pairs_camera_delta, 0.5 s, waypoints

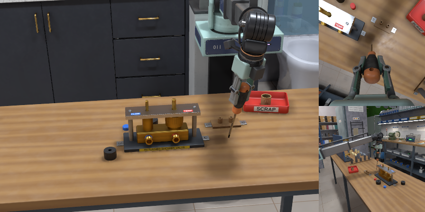R 226 -26 1404, -12 77 62, 84 -25 47, 30. Base. Camera 798, -2 -89 -46

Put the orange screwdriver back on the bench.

position x=+18 y=+38 z=-7 rotation rx=+0.6 ry=-2.6 rz=-1.2 grip=-3 | base forward=+0 left=+0 turn_left=+0.0
